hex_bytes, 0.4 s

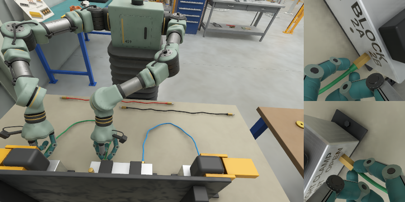R -379 576 266, 1 89 -45, -1 45 89, 15, tips 0 29 102, 10 2 144, -8 1 144. L -142 575 266, -1 89 -45, -1 -45 -89, 24, tips 0 -28 102, 14 -8 147, -13 -8 146. Base. Camera 1484, 5 69 72, 100 -7 0

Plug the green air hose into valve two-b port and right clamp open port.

800800800800800800DA980080080090184184A702840847800800800800800800D5C800800800800800800800800800800800800
